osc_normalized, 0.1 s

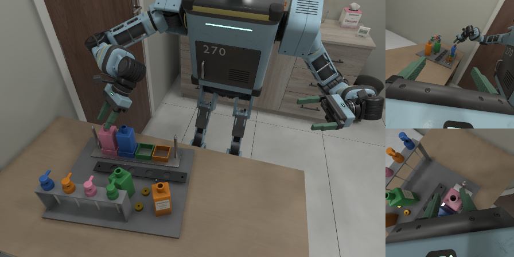R 508 -339 973, 51 -37 -78, -58 -81 0, 46. L 331 323 1052, 38 -92 -7, -92 -39 8, 110. Base. Camera 1041 139 1560, -70 -20 -69, -30 95 3

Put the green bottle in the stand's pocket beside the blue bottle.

[0.029, 0.023, 0.026, 0.000, -0.001, 0.097, 0.16, 0.000, 0.000, 0.000, 0.000, 0.000, 0.000, -1.00, 0.000, 0.000, 0.000]
